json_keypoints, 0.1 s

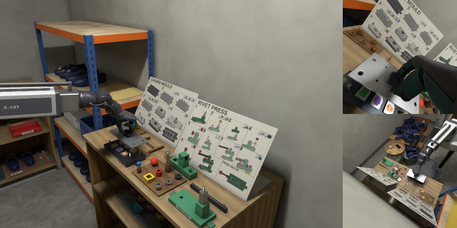R 684 -27 118, 0 0 -100, 99 11 0, 25, tips 14 28 122, 24 68 123, 6 68 123, -8 29 65, -17 31 57. Base. Camera 252 -1070 704, 50 76 -40, 84 -55 1
{"arm": {"points": [683.7, -26.8, 237.8, 661.8, -29.6, 117.7, 706.7, -24.6, 117.9], "thumb": [14.4, 27.8, 121.7], "index": [24.1, 67.6, 123.3], "middle": [6.5, 68.3, 123.1], "ring": [-8.2, 28.7, 64.8], "little": [-16.9, 31.2, 56.6]}, "base": [0.0, 0.0, 0.000]}

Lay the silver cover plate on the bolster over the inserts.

{"arm": {"points": [664.0, -26.4, 225.0, 648.8, -28.3, 105.1, 678.7, -24.9, 105.0], "thumb": [16.3, 41.1, 116.6], "index": [22.4, 58.6, 121.3], "middle": [5.8, 60.4, 120.1], "ring": [-8.6, 28.8, 63.5], "little": [-16.4, 31.5, 56.6]}}
